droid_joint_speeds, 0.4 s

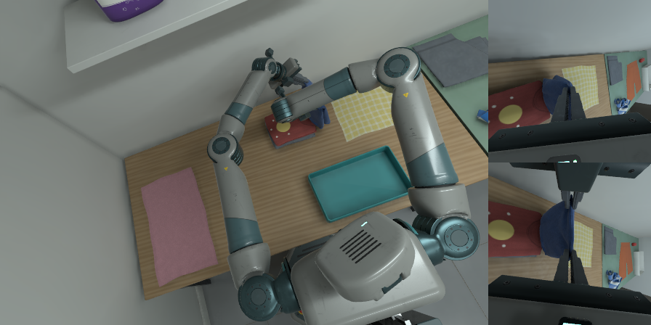R joints 109 13 -117 99 -100 100 -98, 658 -165 228, 31 -61 -73, -11 -79 61, 6. L joints 90 1 -88 48 112 -59 40, 790 -165 229, 11 -62 -78, -4 -79 62, 7. Torso joints 712. Base. Camera 97 115 1207, 41 7 -91, -30 -93 -20

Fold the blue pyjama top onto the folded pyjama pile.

[-0.08, -0.24, 0.01, -0.23, 0.06, 0.07, 0.01, 0.95, -0.09, 0.21, 0.09, 0.17, -0.01, -0.01, -0.09, 0.95, 0.010, 0.000, 0.000, 0.000]
